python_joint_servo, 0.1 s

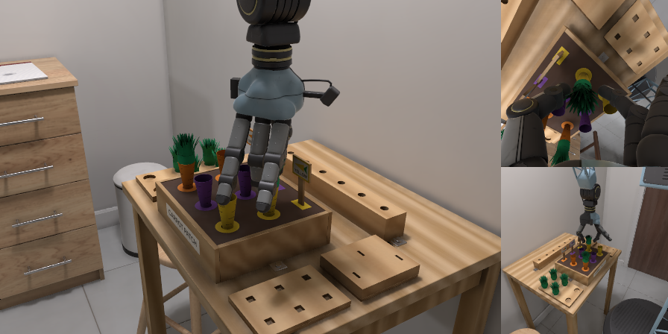R joints -51 68 -30 128 -67 -30 -130, 460 149 144, 0 0 -100, -62 -79 0, 46, tips 0 -36 176, 30 122 159, 0 34 178, -30 122 159. Torso joints 814. Camera 217 -503 472, 28 87 -42, 95 -31 0
arm.servo_j([-0.882, 1.183, -0.520, 2.240, -1.167, -0.525, -2.271])
arm.gripper.move(0.046)
arm.move_thumb(0.000, -0.036, 0.176)
arm.move_index(0.030, 0.122, 0.159)
arm.move_middle(0.000, 0.034, 0.178)
arm.move_ring(-0.030, 0.122, 0.159)
torso.move(0.814)

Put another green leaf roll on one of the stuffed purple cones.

arm.servo_j([-0.880, 1.162, -0.522, 2.249, -1.189, -0.517, -2.258])
arm.gripper.move(0.051)
arm.move_thumb(0.000, -0.037, 0.176)
arm.move_index(0.030, 0.125, 0.157)
arm.move_middle(0.000, 0.035, 0.178)
arm.move_ring(-0.030, 0.126, 0.156)
